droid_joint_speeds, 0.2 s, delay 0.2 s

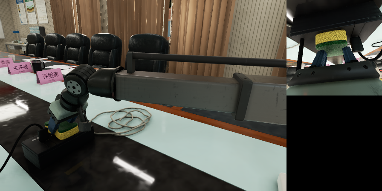R joints -66 91 225 232 -14 -54 23, 527 976 79, 42 46 -78, -74 67 0, 47. Camera -5 790 359, 93 -15 -33, -15 -99 1

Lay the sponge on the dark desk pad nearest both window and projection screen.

[-0.02, 0.01, -0.026, -0.025, -0.01, -0.01, 0.02, 0.52]
